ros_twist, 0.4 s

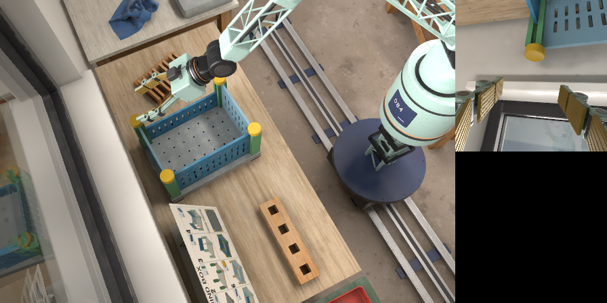R 1040 -333 343, 77 -26 -58, 31 95 0, 100. Camera 1060 443 1545, -15 -37 -92, -90 43 -3

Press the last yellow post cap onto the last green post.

twist: {linear: {x: -0.057, y: 0.018, z: 0.048}, angular: {x: 0.00, y: 0.00, z: 0.00}}
gripper: {position: 0.100}
